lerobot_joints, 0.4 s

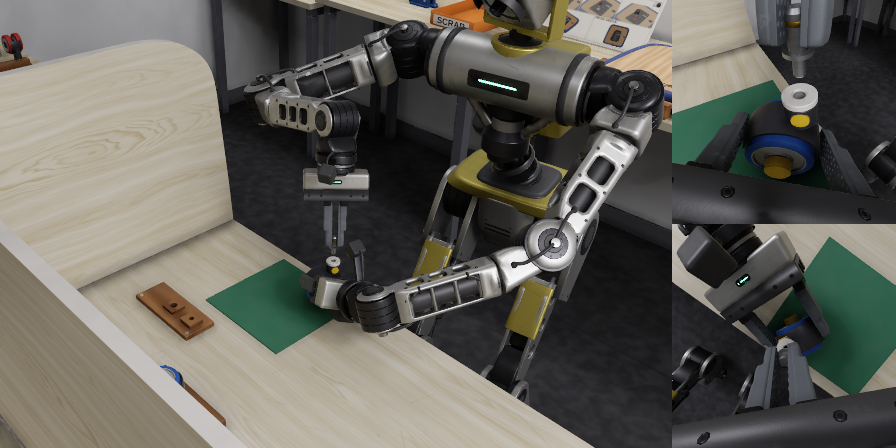R joints 62 46 -63 121 -113 91 29, 414 -133 133, 23 16 -96, 63 -78 2, 9. L joints 52 -2 -60 43 112 -76 63, 430 -142 40, -42 -82 -38, -76 55 -34, 68. Torso joints 355. Camera 1272 494 835, -68 -50 -53, -60 80 2
{"right_j1.pos": 62.3, "right_j2.pos": 45.6, "right_j3.pos": -63.4, "right_j4.pos": 121.5, "right_j5.pos": -112.8, "right_j6.pos": 91.0, "right_j7.pos": 29.2, "right_grip.pos": 8, "left_j1.pos": 52.1, "left_j2.pos": -2.2, "left_j3.pos": -60.3, "left_j4.pos": 42.6, "left_j5.pos": 112.3, "left_j6.pos": -75.8, "left_j7.pos": 63.1, "left_grip.pos": 62, "t1.pos": 355.0}

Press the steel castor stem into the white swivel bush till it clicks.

{"right_j1.pos": 60.9, "right_j2.pos": 45.2, "right_j3.pos": -64.7, "right_j4.pos": 120.3, "right_j5.pos": -115.1, "right_j6.pos": 89.4, "right_j7.pos": 28.6, "right_grip.pos": 0, "left_j1.pos": 52.1, "left_j2.pos": -2.3, "left_j3.pos": -60.3, "left_j4.pos": 42.4, "left_j5.pos": 112.2, "left_j6.pos": -75.8, "left_j7.pos": 63.1, "left_grip.pos": 51, "t1.pos": 355.0}
